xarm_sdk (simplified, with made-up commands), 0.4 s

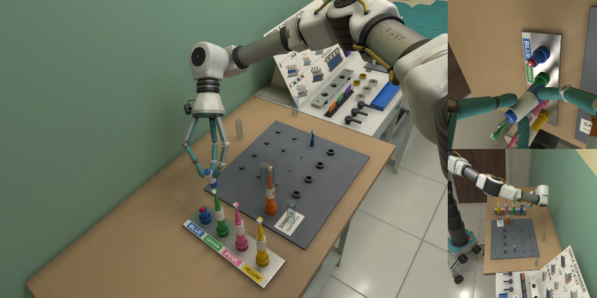R 394 -523 1010, 8 67 -74, -93 -21 -29, 29, tips 0 -14 199, 24 14 200, -18 12 199. Base. Camera 283 50 1610, 8 -74 -67, -99 0 -11
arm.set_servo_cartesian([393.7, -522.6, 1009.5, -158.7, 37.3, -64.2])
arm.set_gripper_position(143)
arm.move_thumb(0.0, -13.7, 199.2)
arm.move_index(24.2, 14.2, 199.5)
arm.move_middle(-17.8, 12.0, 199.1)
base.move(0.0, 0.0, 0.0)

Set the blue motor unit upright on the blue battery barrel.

arm.set_servo_cartesian([423.6, -494.0, 975.7, -145.6, 44.3, -55.3])
arm.set_gripper_position(72)
arm.move_thumb(0.0, -10.5, 197.7)
arm.move_index(24.0, 14.2, 199.5)
arm.move_middle(-14.0, 8.4, 197.8)
base.move(0.1, 0.0, 0.0)
